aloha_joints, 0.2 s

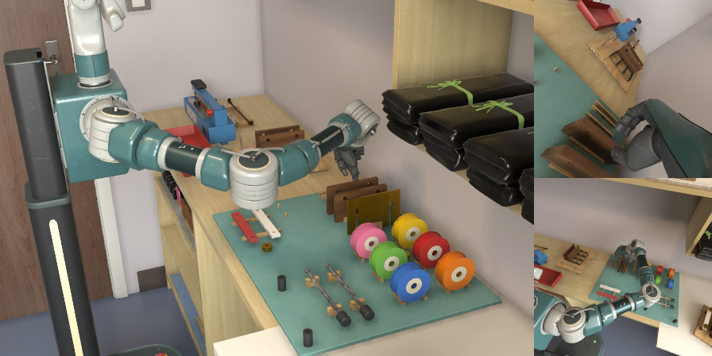R joints 77 49 -72 77 111 -67 -73, 628 -172 109, 26 5 -96, -1 100 5, 22, tips 15 28 125, 24 65 126, 6 65 125, -10 40 66, -21 39 59. Torso joints 591. Base. Camera -57 -1569 833, 28 86 -43, 94 -33 -4
[1.352, 0.847, -1.253, 1.344, 1.937, -1.177, -1.278, 0.23, 0.015, 0.028, 0.125, 0.024, 0.065, 0.126, 0.006, 0.065, 0.125, -0.010, 0.040, 0.066, -0.021, 0.039, 0.059, 0.591, 0.000, 0.000, 0.000]

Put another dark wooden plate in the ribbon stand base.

[1.331, 0.835, -1.256, 1.322, 1.931, -1.176, -1.303, 0.22, 0.015, 0.029, 0.125, 0.024, 0.065, 0.126, 0.006, 0.065, 0.125, -0.010, 0.040, 0.066, -0.021, 0.039, 0.059, 0.591, 0.000, 0.000, 0.000]
